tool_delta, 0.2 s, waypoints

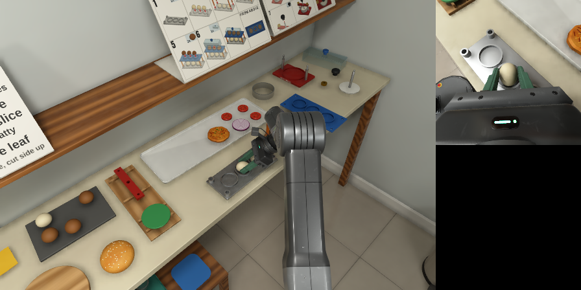R 49 901 799, -70 71 -4, -7 0 100, 40. Base. Camera 935, -4 70 71, 100 5 0

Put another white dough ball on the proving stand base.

R500500500500500500519
